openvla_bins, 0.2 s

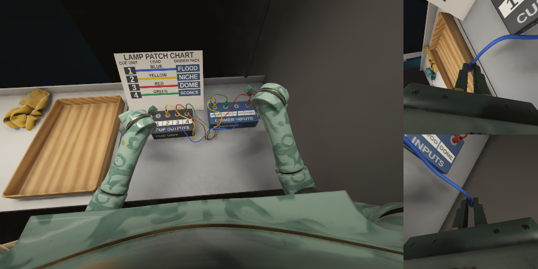R 279 -104 580, 48 -8 87, 33 -91 -26, 12. L -297 -27 615, -56 0 83, 44 85 30, 12. Base. Head -4 59. Camera 676, 0 -51 -86

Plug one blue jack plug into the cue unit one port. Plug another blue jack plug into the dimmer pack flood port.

112 99 127 152 105 154 0 143 112 122 156 148 105 0 128 128 128 128 128
